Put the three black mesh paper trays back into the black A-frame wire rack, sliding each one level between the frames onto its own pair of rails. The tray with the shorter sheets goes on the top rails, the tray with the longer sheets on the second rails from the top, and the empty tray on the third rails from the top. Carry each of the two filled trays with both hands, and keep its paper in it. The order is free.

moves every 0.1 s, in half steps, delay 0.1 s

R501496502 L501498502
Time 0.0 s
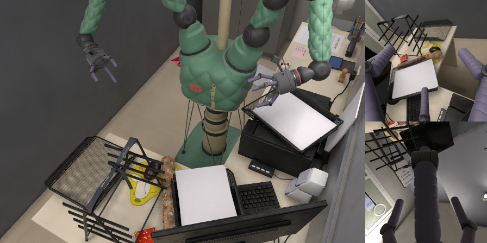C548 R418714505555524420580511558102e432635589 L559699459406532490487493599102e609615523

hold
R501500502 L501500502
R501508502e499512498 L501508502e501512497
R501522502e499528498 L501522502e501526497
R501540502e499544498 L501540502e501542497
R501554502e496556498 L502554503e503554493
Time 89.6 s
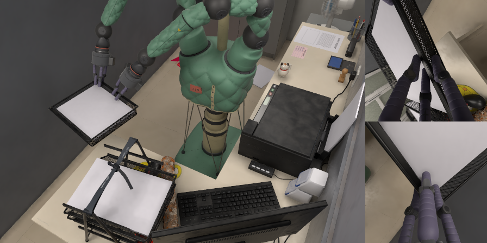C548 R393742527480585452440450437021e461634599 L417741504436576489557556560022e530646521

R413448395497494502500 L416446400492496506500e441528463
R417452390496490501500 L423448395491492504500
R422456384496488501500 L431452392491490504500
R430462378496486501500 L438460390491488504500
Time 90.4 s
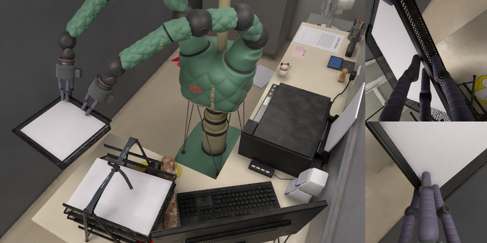C548 R367731490486585449448450431021e439644577 L394730470438576481550557566022e513656509

R462492378496488501500 L469488388493490505500
R469494395496490501500 L475490403492492503500
R477494414 L480490422492494503500
R485494440495496503500 L489490445492496506500
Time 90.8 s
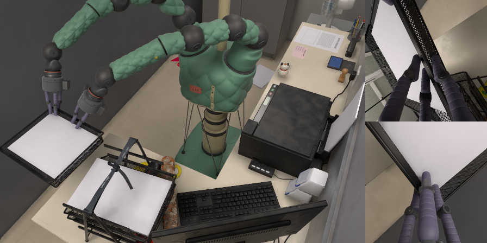C548 R360731471490585448452450427021e431655562 L389730453440576477546556569022e506668504

R493494461 L495490465
R499492481497498502500
hold
hold
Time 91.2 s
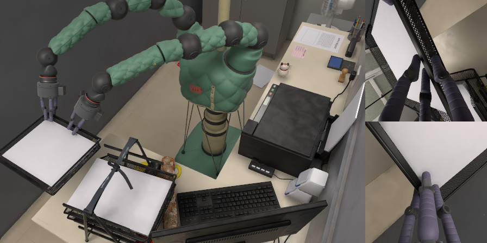C548 R359731464490584447454449427021e429661555 L387730447439576476544557569022e503675502

hold
R503494501
R504494499 L504490499
R506494498 L506492498494500502500
R510496493498498501500 L511492495495500503500
R514496488500498500500 L516494491497498502500
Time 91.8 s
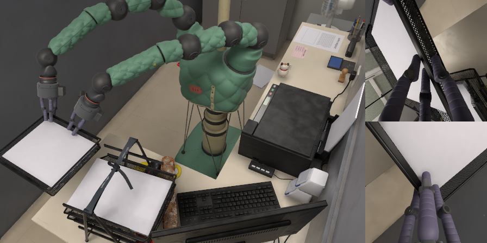C548 R359732464490584447454449427021e429662555 L387731446440576475543557569022e503676502

R519498482500496500500 L521496485
R525498476501494502500 L526496482497496502500
R527498469498492501500 L532496476495494503500
R531496464498490501500 L535494473495492503500
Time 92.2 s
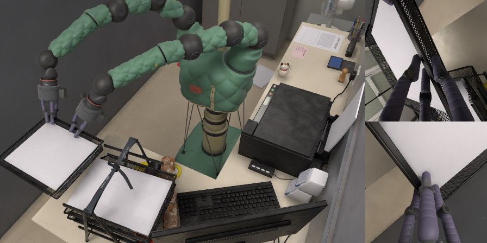C548 R361732461492585449456450425021e429662553 L390732444440576475542556571022e504675501

R532496461498490501500 L537492472495490503500
R532496458498488501500 L538492471495490503500
R532498458498488501500 L537494472495490503500
R529500461498488501500 L534496472494490502500
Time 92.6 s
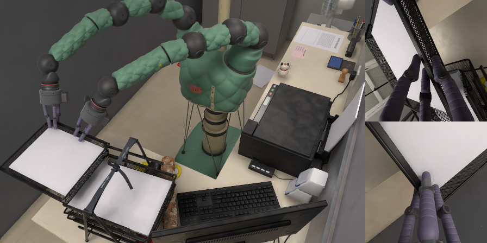C548 R365733454495586449461451422021e430665548 L395732439442576472537556574022e507672499

R527502465498488501500 L530498477494490502500
R523508470498488501500 L528502481494490502500
R520508476498490501500 L523504487495492503500
R515508483 L518504487
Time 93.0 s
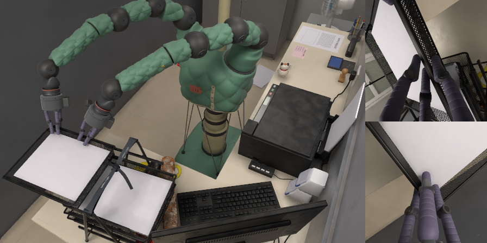C548 R369734448498586449466451420021e430668544 L400734435444576468533556576022e510670497

R512506489500496500500 L513502494497498502500
L509502496500498500532
R506500498
hold
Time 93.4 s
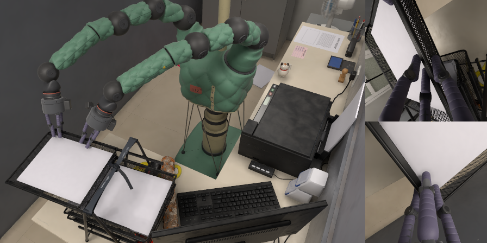C548 R370736446500586449467452419021e430671541 L401735434445577468531555578022e510671497

hold
hold
hold
hold
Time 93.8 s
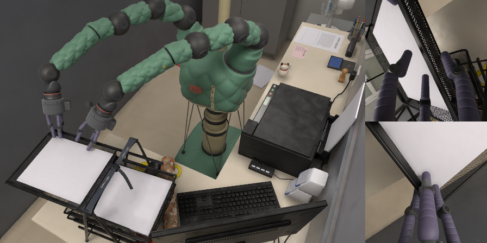C548 R370737446499586448468451419021e430671541 L401735434445577467531555577054e510671497

hold
hold
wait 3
L507496503
hold
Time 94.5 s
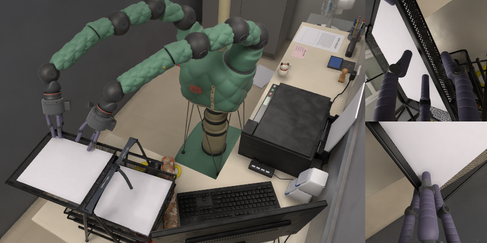C548 R370736446499586448468451419021e430671541 L401735434445577467531555577054e510671497

L507494503
hold
hold
hold
R507492503 L499496506496500501500
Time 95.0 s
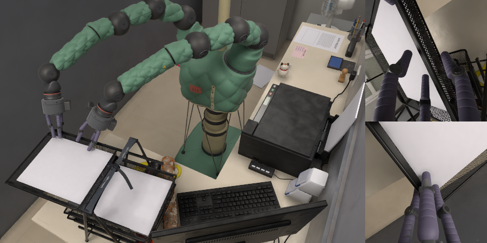C548 R370736446499586448468451419021e430671541 L401735434445577467531555577054e511670497

L493496507488498501497
L480494514481494501500
R505492504 L470494520472492502500
R505492504 L459494526463490503500
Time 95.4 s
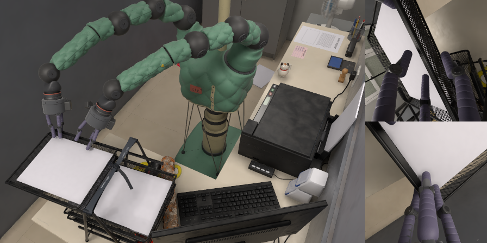C548 R370736446499586448468451419021e431671541 L399735435445574462530560574054e510671498

R506492505 L450494530457488505494
R506492505501500502500 L450492530457488505500
L454492529462488505500
L467492523469490504500
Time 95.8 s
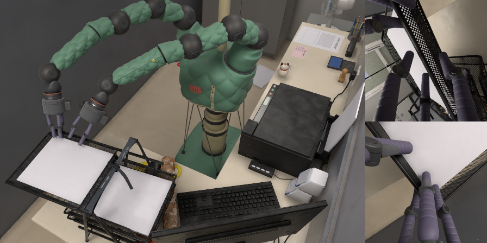C548 R371736446499586448467451419021e431671542 L391735439447563444524575561048e504679507

L478494518476494504500e472550529
L490494510
hold
hold
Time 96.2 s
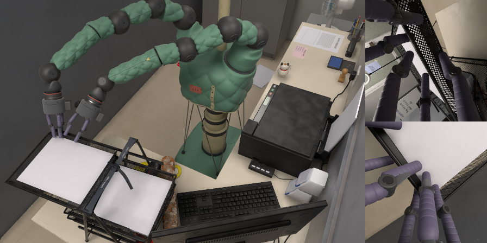C548 R371736446499586449467451419021e431670542 L387734441448555434521583552048e500687513

L505496504500500500460
L505496504500500500460
L505496504500500500460
hold
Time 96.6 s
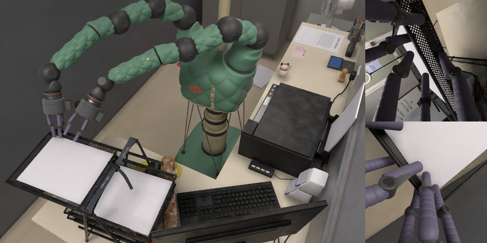C548 R371736446499586449467451419021e431670542 L387734441448554434521583552043e500687513

L506496501500500500464
hold
hold
hold
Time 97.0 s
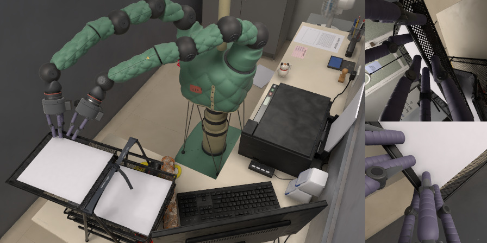C548 R371736446499586448467451419021e431670542 L387734442448555435521583552020e500686513

hold
R507490503 L509502499
R512490499 L514502495
R521490495 L523502491
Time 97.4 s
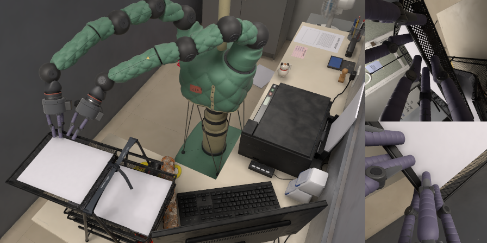C548 R371736446499586448467451419021e431671542 L387734442448554434521583552019e500686513

R530490491 L533502487
R541492489500498500500 L543502485
R549492486 L550502485
R555492484 L557502480
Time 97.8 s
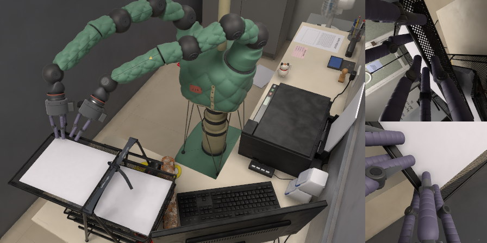C548 R375736444498586449467451419021e432669542 L391734440447554434521583551019e503684512

R561492482 L563502478
R564492480 L567502478
R570492478 L571502476
R571492476 L572502474
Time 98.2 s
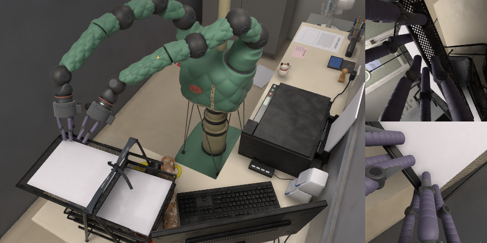C548 R383736441498586449467452419022e436665541 L399733437447554434521583551019e510681511

R571492476 L572502474
R565492477 L566502476
R555492481 L558502479
R543492488 L545502484
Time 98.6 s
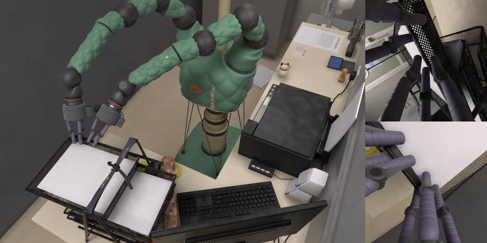C548 R394736437498586450467452419022e440662540 L409733433447554434521583552019e518677509

R532492490 L535502488500498500529
R521492495
L515502494502498499500
hold
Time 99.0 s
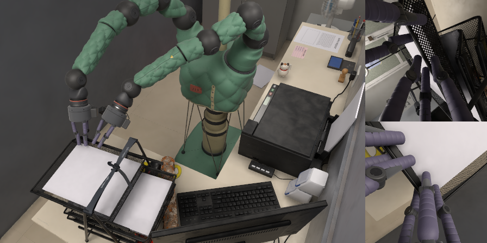C548 R398736436499586449467451419022e442660540 L414733431447553434520584551019e522676509

hold
hold
R504492502
hold
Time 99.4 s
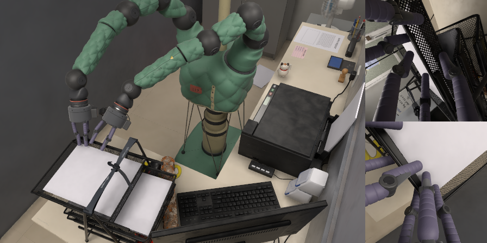C548 R398736435499586449467451419022e442660540 L415734430448555434521583552048e522676508

hold
L504496502
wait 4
R507492503
R510492500
R512492499
